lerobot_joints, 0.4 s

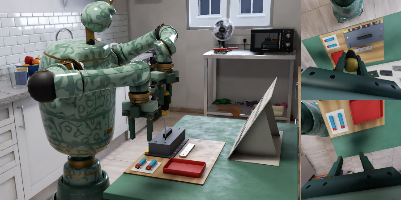R joints 115 73 -101 121 -120 110 -72, 417 -338 177, 0 1 -100, 99 -11 0, 50. L joints 125 -1 -103 86 -91 95 -161, 434 -75 233, -1 -2 -100, 55 83 -2, 29. Torso joints 275. Base. Camera 768 -1375 568, -28 93 -24, 96 28 -3
{"right_j1.pos": 115.5, "right_j2.pos": 72.9, "right_j3.pos": -101.4, "right_j4.pos": 120.6, "right_j5.pos": -119.7, "right_j6.pos": 109.7, "right_j7.pos": -71.9, "right_grip.pos": 46, "left_j1.pos": 125.1, "left_j2.pos": -1.1, "left_j3.pos": -102.8, "left_j4.pos": 85.6, "left_j5.pos": -91.1, "left_j6.pos": 94.6, "left_j7.pos": -160.8, "left_grip.pos": 26, "t1.pos": 275.1, "forward.pos": 0.0, "left.pos": 0.0, "turn_left.pos": 0.0}

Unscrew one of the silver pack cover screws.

{"right_j1.pos": 115.5, "right_j2.pos": 72.9, "right_j3.pos": -101.4, "right_j4.pos": 120.6, "right_j5.pos": -119.7, "right_j6.pos": 109.7, "right_j7.pos": -71.9, "right_grip.pos": 46, "left_j1.pos": 125.2, "left_j2.pos": -1.4, "left_j3.pos": -102.5, "left_j4.pos": 85.6, "left_j5.pos": -91.1, "left_j6.pos": 94.4, "left_j7.pos": -160.8, "left_grip.pos": 17, "t1.pos": 275.1, "forward.pos": 0.1, "left.pos": -0.1, "turn_left.pos": 0.0}
